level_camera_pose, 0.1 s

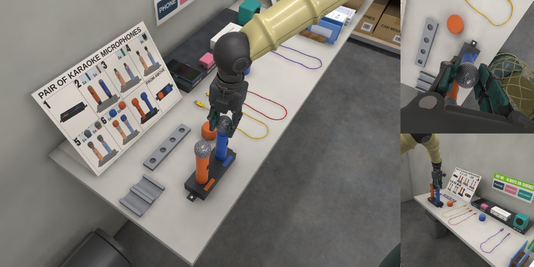R 70 625 526, -2 100 1, 91 2 -40, 40. Base. Camera 815, 1 79 62, 100 -1 0
R517656381498600501591502460040 B500500500

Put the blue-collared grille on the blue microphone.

R517657381499600501564502423000
